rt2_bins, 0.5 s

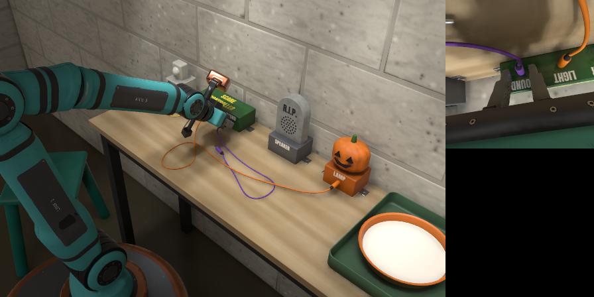R 591 -54 39, 73 -7 -68, 9 100 0, 28. Camera -369 -791 871, 62 49 -61, 61 -79 0

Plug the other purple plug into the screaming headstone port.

0 118 123 148 128 129 179 190
